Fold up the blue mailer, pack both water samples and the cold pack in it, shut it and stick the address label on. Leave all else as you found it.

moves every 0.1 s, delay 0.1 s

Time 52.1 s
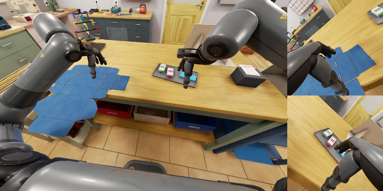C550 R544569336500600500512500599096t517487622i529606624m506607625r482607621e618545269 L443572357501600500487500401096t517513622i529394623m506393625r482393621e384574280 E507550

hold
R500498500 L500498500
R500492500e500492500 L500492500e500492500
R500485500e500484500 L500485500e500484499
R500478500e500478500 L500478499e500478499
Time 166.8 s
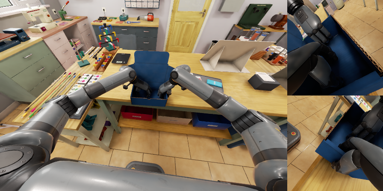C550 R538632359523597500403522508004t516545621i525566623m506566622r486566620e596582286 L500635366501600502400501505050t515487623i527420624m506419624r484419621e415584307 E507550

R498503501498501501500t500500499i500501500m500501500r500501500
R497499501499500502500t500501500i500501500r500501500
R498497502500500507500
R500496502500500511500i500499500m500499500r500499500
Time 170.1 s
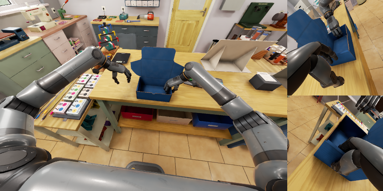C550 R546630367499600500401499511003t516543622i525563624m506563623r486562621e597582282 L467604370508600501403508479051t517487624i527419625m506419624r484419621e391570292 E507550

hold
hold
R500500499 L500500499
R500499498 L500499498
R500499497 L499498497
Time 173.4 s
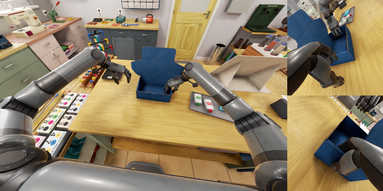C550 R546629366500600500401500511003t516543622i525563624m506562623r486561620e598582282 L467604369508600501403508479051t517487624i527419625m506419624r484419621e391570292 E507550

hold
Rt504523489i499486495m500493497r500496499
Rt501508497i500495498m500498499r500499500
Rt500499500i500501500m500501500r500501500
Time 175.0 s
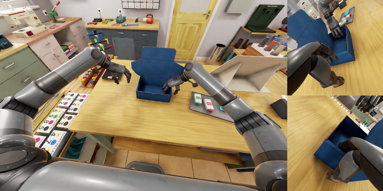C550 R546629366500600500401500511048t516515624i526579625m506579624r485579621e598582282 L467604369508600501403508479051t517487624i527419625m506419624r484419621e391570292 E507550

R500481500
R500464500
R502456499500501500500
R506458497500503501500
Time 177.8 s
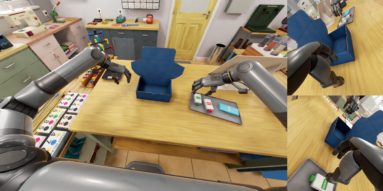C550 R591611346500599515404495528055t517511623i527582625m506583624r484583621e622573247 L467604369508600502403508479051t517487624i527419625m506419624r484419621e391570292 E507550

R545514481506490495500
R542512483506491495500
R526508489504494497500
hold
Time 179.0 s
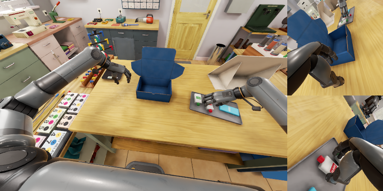C550 R609629339503597524401499514055t517511623i527582625m506583624r484583621e622577240 L467604369508600501403508479051t517487624i527419625m506419624r484419621e391570292 E507550

R499513499e500500501
R500508499e500500499
hold
hold
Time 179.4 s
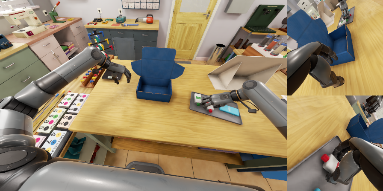C550 R609633339503597524401500515055t517511623i527582625m506583624r484583621e621578240 L467604369508600502403508479051t517487624i527419625m506419624r484419621e391570292 E507550

R500500500
Rt500504500i500497500m500498500r500497500
Rt500510500i499492500m500492500r501492500
Rt500513500i499488500m500488500r501488500
Rt500511500i499488500m500488500r501488500
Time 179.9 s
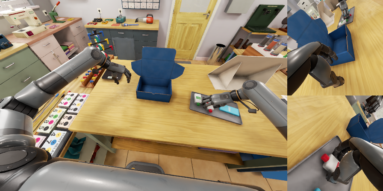C550 R609633339503597524401500515045t517517623i526577625m506578624r485578621e621578240 L467604369508600502403508479051t517487624i527419625m506419624r484419621e391570292 E507550

Rt500499500i500500499m500501500r500496500
Rt501505499i500499499
Rt501511498i500497499m500501499
Rt501513498i500494499m500498499r500499500
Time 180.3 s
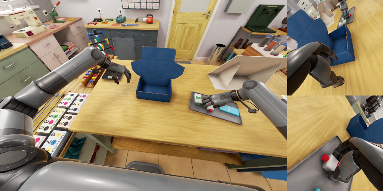C550 R609633339503597524401500515041t517518623i526575624m506575625r485571621e621578240 L467604369508600502403508479051t517487624i527419625m506419624r484419621e391570292 E507550

Rt501512498i499492499m500496499
Ri499491499m500496499
Rt500511498r500498499
hold
R500499500
R500492500
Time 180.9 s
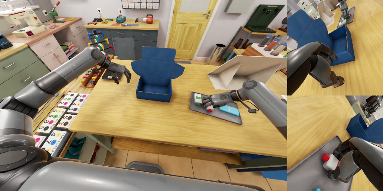C550 R609633339503597524401500515038t517520623i526575625m506575624r485571621e621578240 L467604369508600501403508479051t517487624i527419625m506419624r484419621e391570292 E507550

R500482500
R499467500
R499458500
R500470500
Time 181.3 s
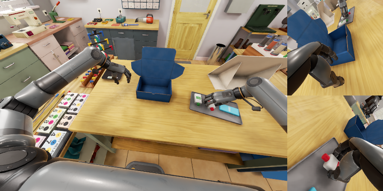C550 R609623339503597524401500515038t516520623i526575625m506575624r485570620e623574240 L467604369508600501403508479051t517487624i527419625m506419624r484419621e391570292 E507550

hold
Rt502512499r500500501
hold
R500500500
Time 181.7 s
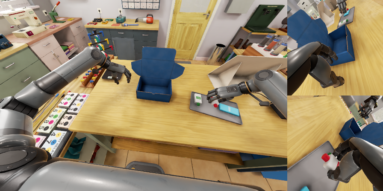C550 R609619339503597524401500514038t516520623i526574625m506575624r485570621e623573240 L467604369508600501403508479051t517487624i527419625m506419624r484419621e391570292 E507550

hold
R494491502t502512498r500499500
R486476505
R474473509
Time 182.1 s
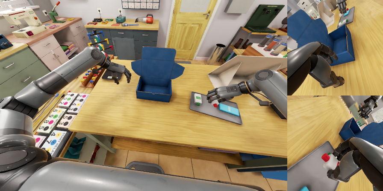C550 R607616340503597524401500515038t517520624i526575625m506575624r485570621e623572241 L467604369508600502403508479051t517487624i527419625m506419624r484419621e391570292 E507550

R462482514e499496513
R454492516e496502518
R452494517
R452495517
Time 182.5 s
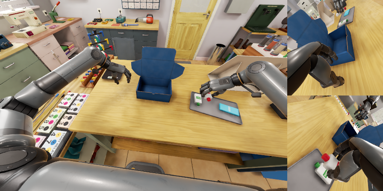C550 R593609345503597524401500514038t517520624i526575625m506575624r485570621e623571246 L467604369508600502403508479051t517487624i527419625m506419624r484419621e391570292 E507550

R453494517
R453495517
R452497517501501500500
R453498517
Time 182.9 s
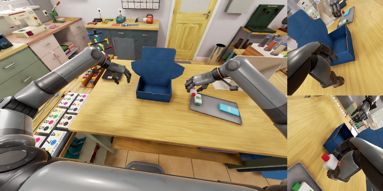C550 R570606354503597524401500514038t517520624i526575625m506575624r485570621e617576260 L467604369508600502403508479051t517487624i527419625m506419624r484419621e391570292 E507550

R452499517
R452500517
R453500517
R453499517
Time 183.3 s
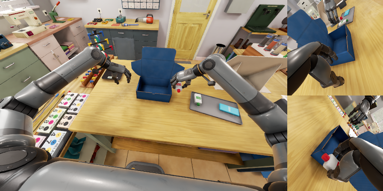C550 R551606360504597524401500515038t517520624i526575625m506575624r485570621e611578269 L467604369508600502403508479051t517487624i527419625m506419624r484419621e391570292 E507550

R452499516
R452499516
R452499517
R453502517
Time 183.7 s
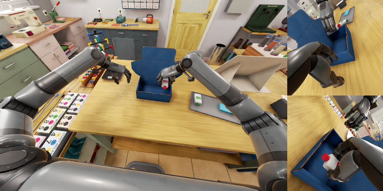C550 R531606368504597524401500515038t517520624i526575625m506575624r485570621e599580282 L467604369508600502403508479051t517487624i527419625m506419624r484419621e391570292 E507550

R454506516
R465518512
R482535506
R495548502
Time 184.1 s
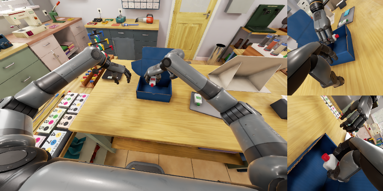C550 R511612375504597524401500514038t517520624i526575625m506575624r485570621e585582291 L467604369508600501403508479051t517487624i527419625m506419624r484419621e391570292 E507550

R501552500e496516492
R502542499
R501524499
R500512499
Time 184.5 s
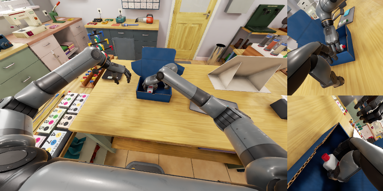C550 R510631375503597524401500515038t517520624i526575625m506575624r485570621e583587289 L467604369508600502403508479051t517487624i527419625m506419624r484419621e391570292 E507550

R500508499
R501506499
hold
R501505500
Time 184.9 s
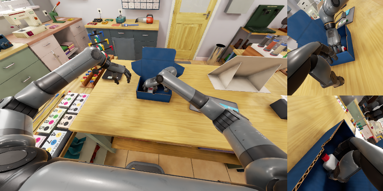C550 R510633375503597525401499515038t517520624i526575625m506575624r485570620e583588289 L467604369508600502403509479051t517487624i527419625m506419624r484419621e391570292 E507550

hold
hold
R500500501500500500500
hold
hold
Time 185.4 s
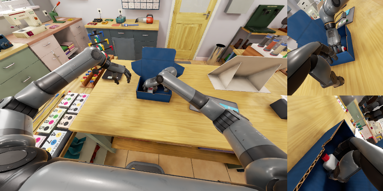C550 R510633375503597526401499514038t517520624i526575625m506575624r485570621e583588288 L467604369508600501403508479051t517487624i527419625m506419624r484419621e391570292 E507550

hold
hold
R500500500500500500500
hold
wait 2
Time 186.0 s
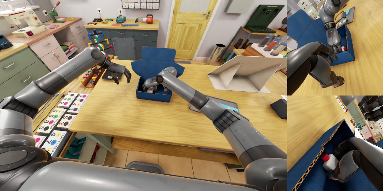C550 R510633375503596526401499514040t517519624i526576625m506575624r485570621e583588288 L467604369508600502403508479051t517487624i527419625m506419624r484419621e391570292 E507550

Rt501510498i500494499m500498500
Rt500504499i500498500m500499500
Rt500499500i500501500m500501500
Rt500499500i500501500r500501500
Rt500498500i500502500m500502500r500503500
Rt500498500i500502500m500503500r500504500
Rt500494500i500505500m500505500r499507500
Rr499509500
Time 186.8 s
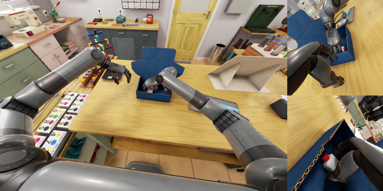C550 R510633375503597526401499515046t517516624i526578625m506579624r485574621e583588288 L467604369508600501403508479051t517487624i527419625m506419624r484419621e391570292 E507550

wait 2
Rr500502500
hold
R500499500
R501494499498500499500
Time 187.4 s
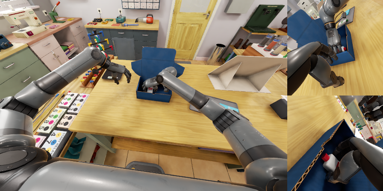C550 R510633375503597526401499514053t517512624i527581625m506581624r484581621e583588288 L467604369508600501403508479051t517487624i527419625m506419624r484419621e391570292 E507550

R501488499
R501484499
R501483499
R500488500
